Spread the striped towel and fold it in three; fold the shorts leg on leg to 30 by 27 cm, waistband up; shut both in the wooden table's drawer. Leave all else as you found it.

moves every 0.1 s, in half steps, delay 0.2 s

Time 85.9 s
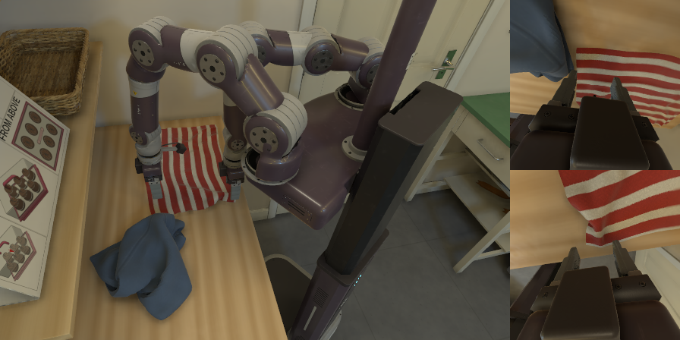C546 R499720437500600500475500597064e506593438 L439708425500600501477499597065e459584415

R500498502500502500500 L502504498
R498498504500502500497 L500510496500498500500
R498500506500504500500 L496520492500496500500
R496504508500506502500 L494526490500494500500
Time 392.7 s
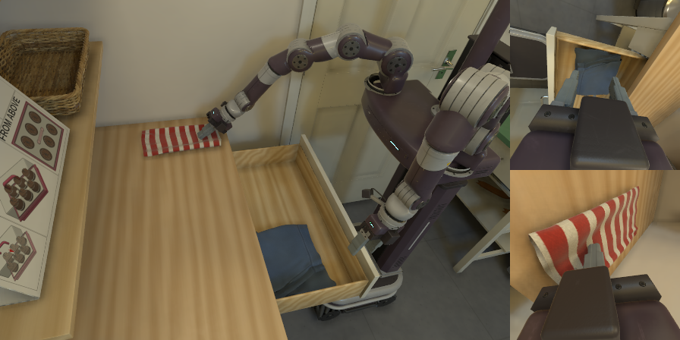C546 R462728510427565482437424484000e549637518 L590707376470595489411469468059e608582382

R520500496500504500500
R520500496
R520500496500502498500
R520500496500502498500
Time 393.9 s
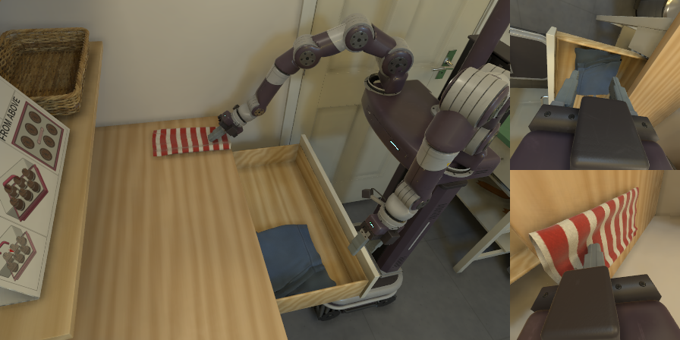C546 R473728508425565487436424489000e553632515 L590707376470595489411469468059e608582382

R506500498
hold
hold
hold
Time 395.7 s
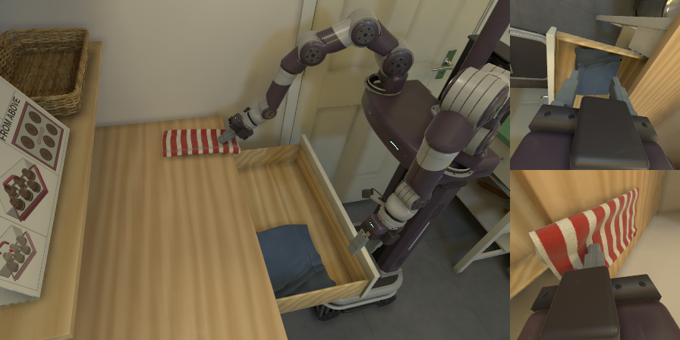C546 R483728506425565490435424491000e557627512 L590707376470595489411469468059e608582382

R514500498
R510500498
hold
hold
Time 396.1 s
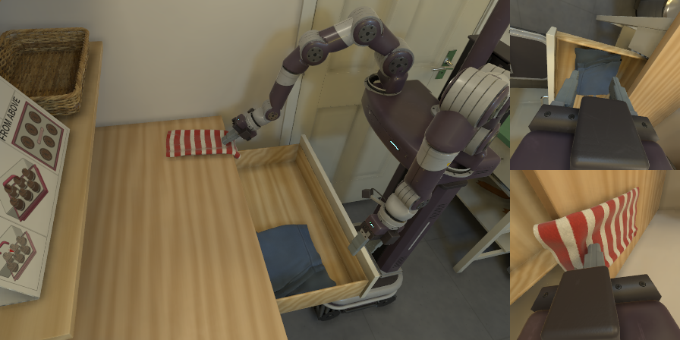C546 R486728505425565491435424492000e557626511 L590707376470595489411469468059e608582382

hold
hold
hold
hold
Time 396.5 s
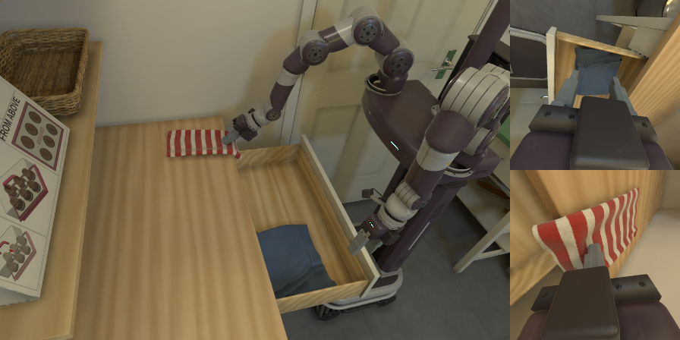C546 R487728505425565491435424492000e558626511 L590707376470595489411469468059e608583382

hold
hold
R504492500500500502510
R504484500500500502508
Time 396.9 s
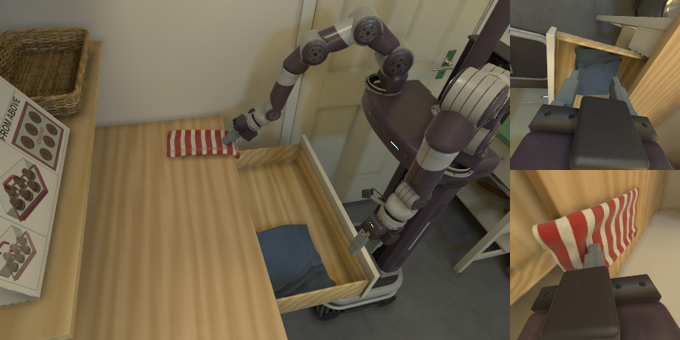C546 R487728505425565491435424492000e558626511 L590707376470595489411469468059e608583382

R510480500500500502500
R508472500498500506506
R514474502498498510500
R518480504498498512509
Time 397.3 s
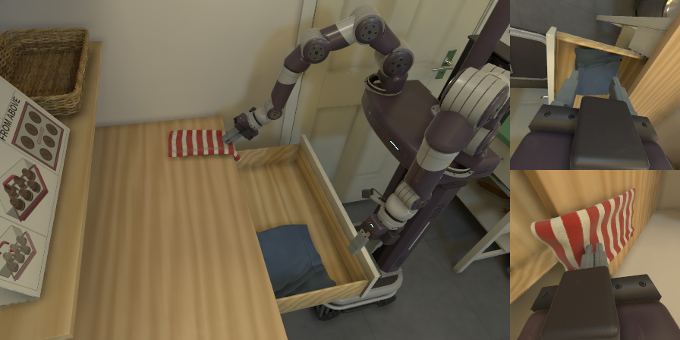C546 R488725505424564491436423492006e558624510 L590707376470595489411469468059e608583382

R528488504498500514500
R536492504498500514507
R540492506498500514500
R540494508498500514509
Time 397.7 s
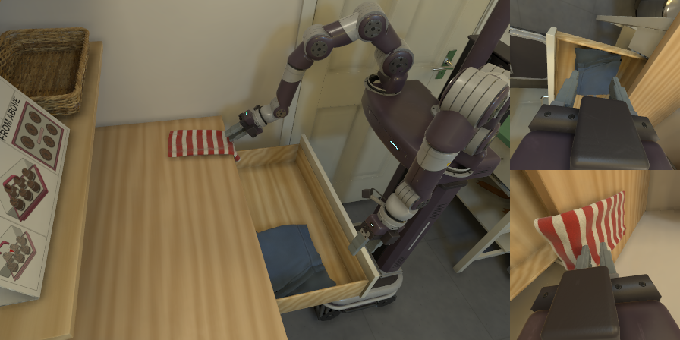C546 R492721505419558490442419493020e560622511 L590707376470595489411469468059e608582382

R540496508498500514500
R538500506498500516511
R536506506498500520500
R534514506498500522512
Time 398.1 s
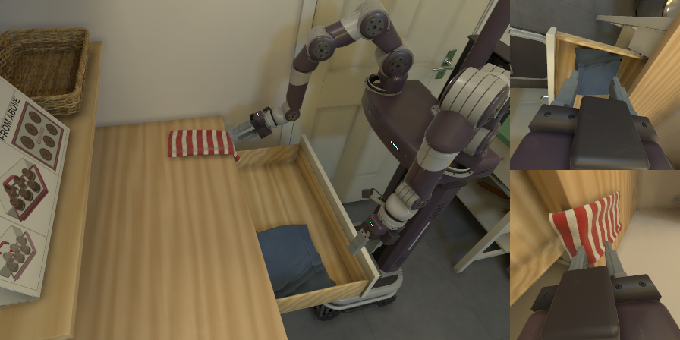C546 R500720506414550489450413494036e563623513 L590707376470595489411469468059e608582382

R530520504496500522500
R524524502496500520512
R514528502498500520500
R504526502498500520510
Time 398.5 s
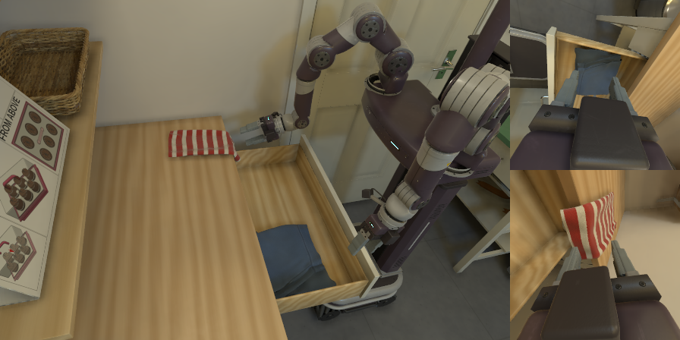C546 R507723507408537489463407495059e565633514 L590707376470595489411469468059e608582382

R500526502498500518500
R498524500498500516504
R496520500498500512500
R498514500498500506500
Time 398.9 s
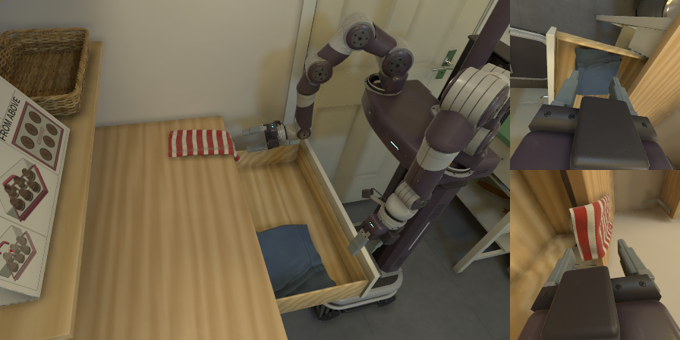C546 R508729507404524488477403497081e567646514 L590707376470595489411469468059e608582382

R500506500
R502500500500500502500
hold
hold
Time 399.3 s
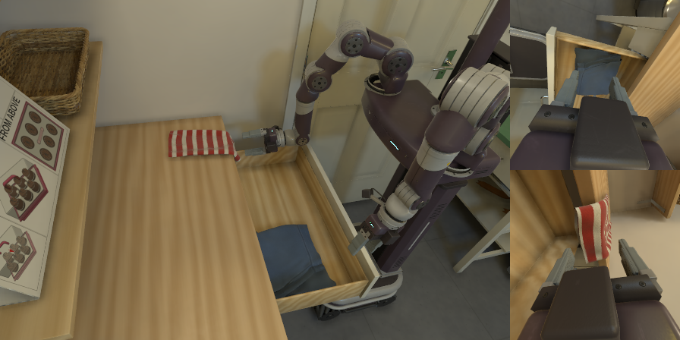C546 R507732507402518488482402498085e568653514 L590707376470595489411469468059e608582382

R498500500500500500503
R494502498500500502506
R490502496500500506500
R486500494498500508503
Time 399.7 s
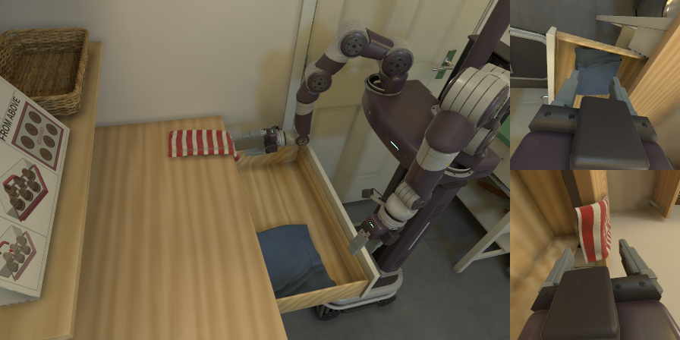C546 R507732507402517488483401498088e568654514 L590707376470595489411469468059e608583382

R482502494498500506500
R480500494498500506500
R480500496500500506500
R478500496500500504500
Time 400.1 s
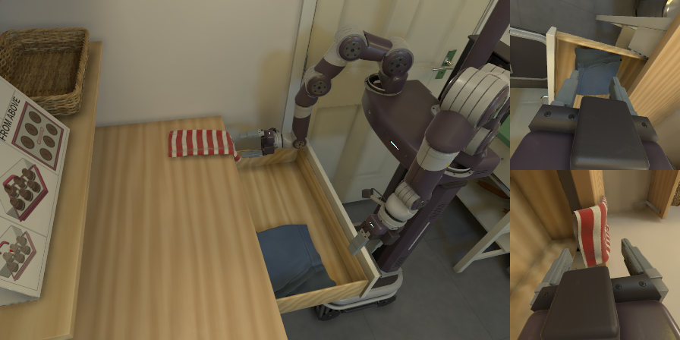C546 R503733506402513488488401499094e568657513 L590707376470595489411469468059e608582382

R478498496500500502500
R478498496500500502500
R478498496500500502500
R478498494500500502500
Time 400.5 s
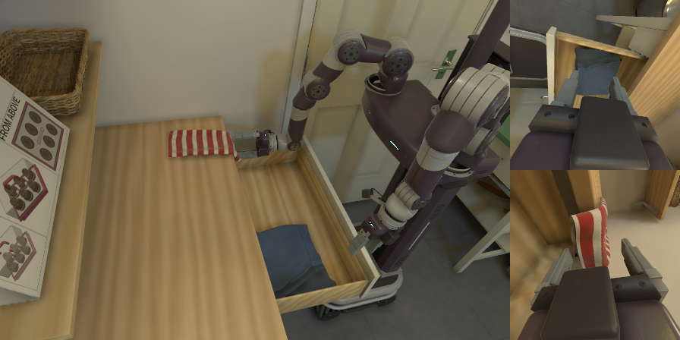C546 R498733505401509487491400499094e567660512 L590707376470595489411469468059e608582382

R478496494
R480498494
R480496496
R484498496
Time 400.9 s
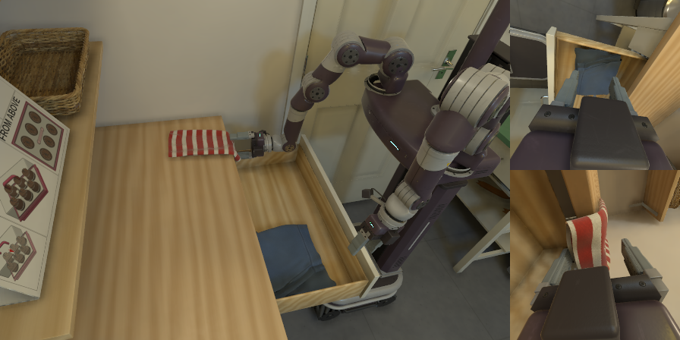C546 R493733504401508487492400499094e567662511 L590707376470595489411469468059e608582382

R488498498
R492498498
hold
hold
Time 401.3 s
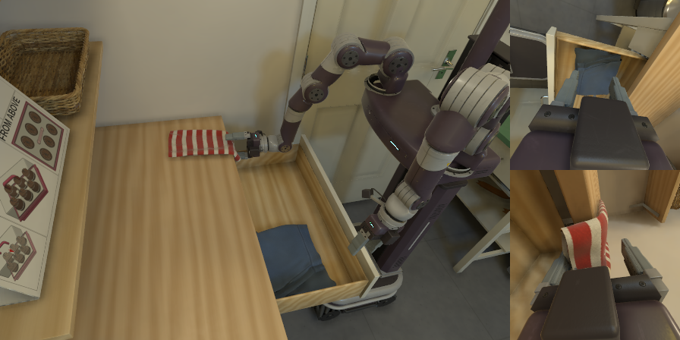C546 R489733503401508487492400499094e566662511 L590707376470595489411469468059e608582382

hold
R502494500
R502492500
R504488502
R508488502500500500495
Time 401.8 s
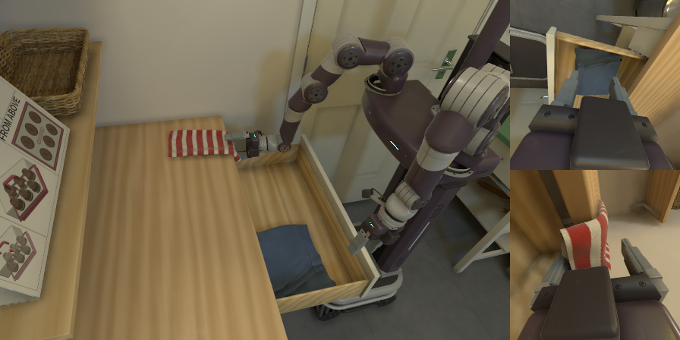C546 R489733503401508487492400499094e565662511 L590707376470595489411469468059e608583382

R510488504500500498500
R516490504500500496496
R518490506500500496500
R520492506500500496495
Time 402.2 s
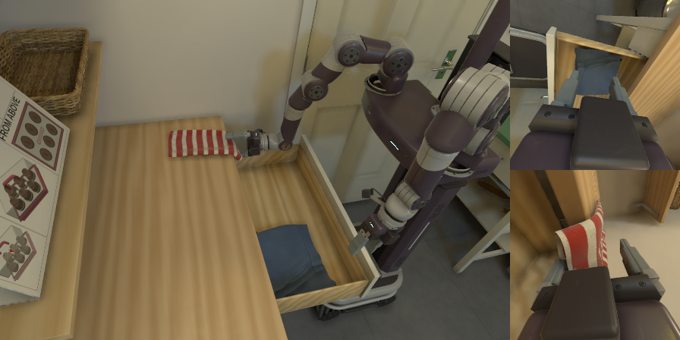C546 R490731503401509487491400499089e565659511 L590707376470595489411469468059e608583382

R518492504500500496500
R520494504500500496490
R518492504500500496500
R518490502502500496485
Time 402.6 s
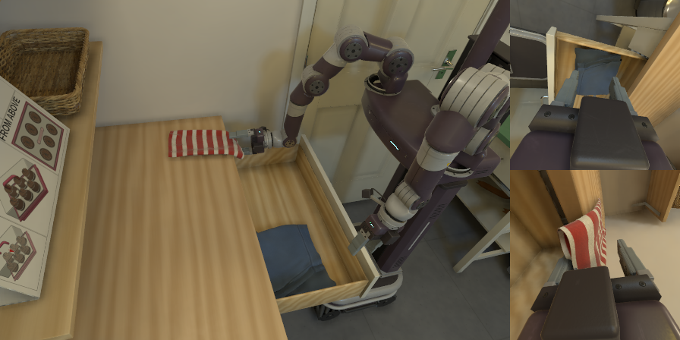C546 R494729504402512488488401499080e565655511 L590707376470595489411469468059e608583382

R516488502502500494500
R514486502500500494487
R512486504500500494500
R510488504500500496494
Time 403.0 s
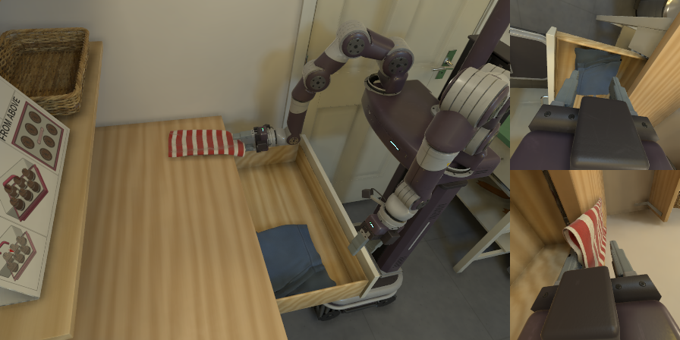C546 R497728504402516488484401498055e565650512 L590707376470595489411469468059e608583382

R506490502500500496500
R504492502
hold
hold
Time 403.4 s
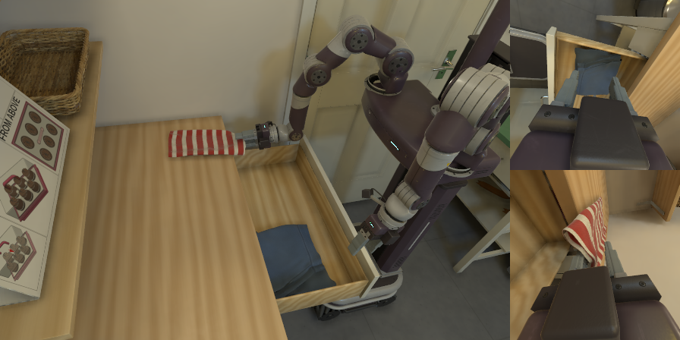C546 R499726505403520488480402498036e565646512 L590707376470595489411469468059e608583382

hold
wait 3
R504498500
R504498500500500500497
R504500500
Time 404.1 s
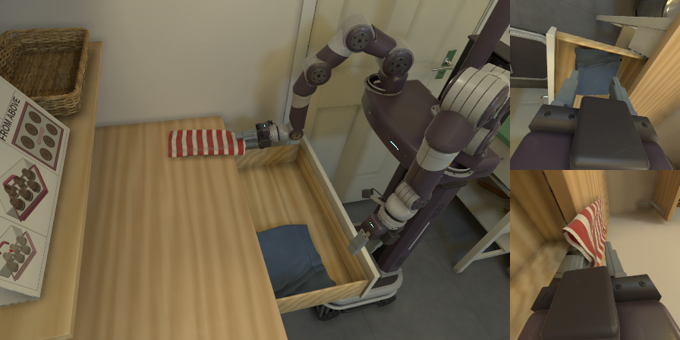C546 R499725505403520488480402498036e565645512 L590707376470595489411469468059e608583382

R506500502500500500497
R508500502
R508500502502500500497
R508502502
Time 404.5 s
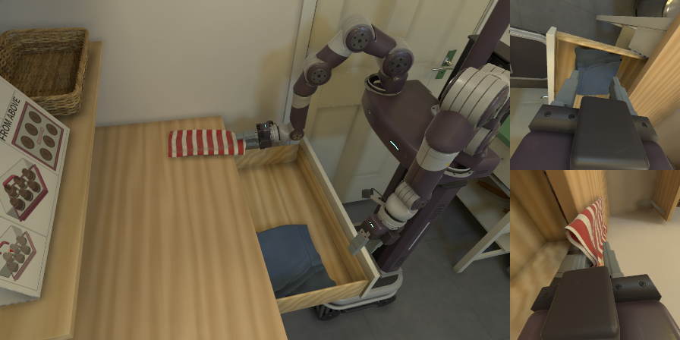C546 R500725505403520488480402498030e565645512 L590707376470595489411469468059e608583382

R508502502
R508502502
R508500500500500500497
R506498500
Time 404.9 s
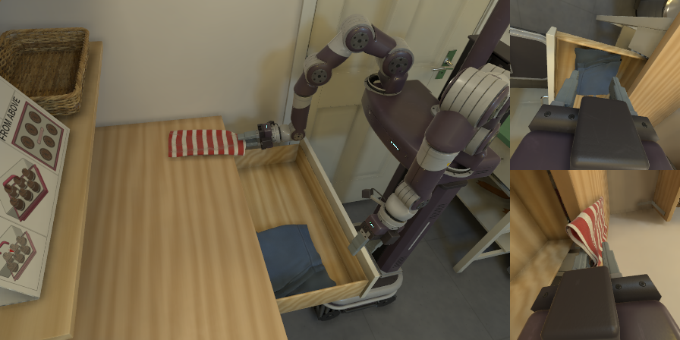C546 R502726505403521488479402497027e565645512 L590707376470595489411469468059e608583382

R504498500
hold
hold
R502498502
hold
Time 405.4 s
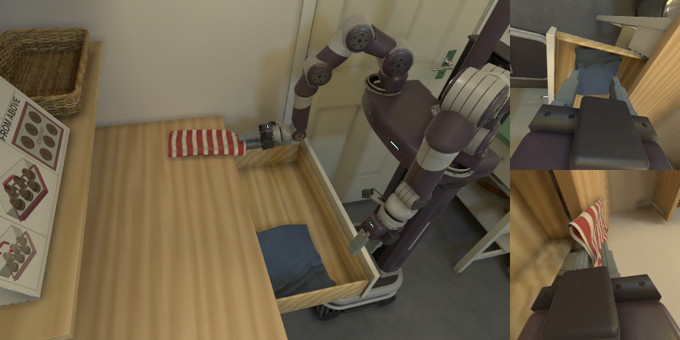C546 R502726505403521488479402497024e566646512 L590707376470595489411469468059e608583382

hold
hold
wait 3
R500500500500500500495
R500502500500500500490
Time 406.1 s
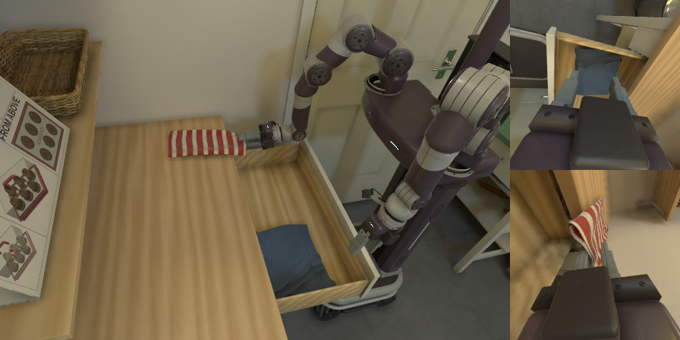C546 R502726505403521488479402497024e566646512 L590707376470595489411469468059e608583382

R500504500
R502504500498500500495
R502504500
R502504502
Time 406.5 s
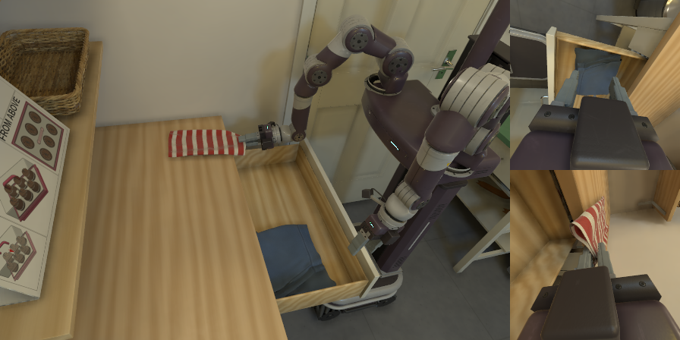C546 R502727505403521488479402497008e566646512 L590707376470595489411469468059e608583382

hold
R500500500
hold
hold
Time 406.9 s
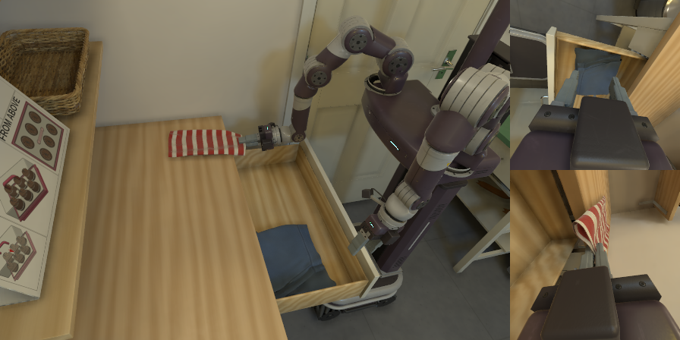C546 R502728505403521488479402498008e566647513 L590707376470595489411469468059e608583382

R502498502500500500495
hold
hold
hold
